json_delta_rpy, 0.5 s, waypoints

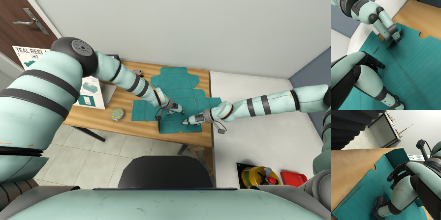R 355 -125 17, 15 22 -96, -10 97 21, 24, tips 13 14 90, 13 65 91, 5 37 62. L 419 -62 12, 10 -1 -100, -6 100 -1, 57, tips 9 9 103, 11 -84 105, 5 -37 61. Base. Head 0 53. Camera 122 0 579, 50 0 -87, 0 -100 0

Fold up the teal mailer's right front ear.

{"right": {"position": {"x": 0.9, "y": -0.3, "z": 17.0}, "rotation": {"roll": 0.1, "pitch": 0.0, "yaw": 0.0}, "grip": 0.31, "thumb": {"thumb_x": 0.8, "thumb_y": -0.7, "thumb_z": 0.8}, "index": {"index_x": -0.3, "index_y": -0.1, "index_z": 0.2}, "middle": {"middle_x": 0.0, "middle_y": -0.1, "middle_z": 0.0}}, "left": {"position": {"x": 0.1, "y": 0.7, "z": -10.4}, "rotation": {"roll": 0.9, "pitch": 0.3, "yaw": 0.1}, "grip": 0.66, "thumb": {"thumb_x": 2.8, "thumb_y": -3.6, "thumb_z": 1.2}, "index": {"index_x": 1.7, "index_y": -0.7, "index_z": 0.0}, "middle": {"middle_x": 0.0, "middle_y": 0.0, "middle_z": 0.1}}, "base": {"forward": 0.0, "left": 0.2, "turn_left": 0.0}}
